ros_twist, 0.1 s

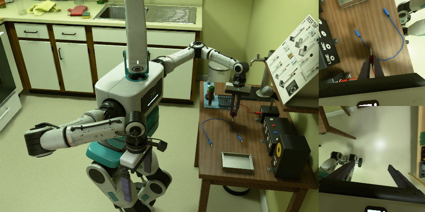R 297 -403 233, 0 0 -100, 0 -100 0, 128. L 453 376 72, 4 -20 -98, -98 -18 0, 13. Base. Camera 658 -996 1035, -35 74 -57, 90 44 1

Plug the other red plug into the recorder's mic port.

right_twist: {linear: {x: 0.000, y: 0.000, z: 0.000}, angular: {x: 0.00, y: 0.00, z: 0.00}}
right_gripper: {position: 0.128}
left_twist: {linear: {x: 0.091, y: -0.058, z: 0.005}, angular: {x: 0.00, y: 0.02, z: 1.22}}
left_gripper: {position: 0.000}
cmd_vel: {linear: {x: 0.000, y: 0.000}, angular: {z: 0.00}}
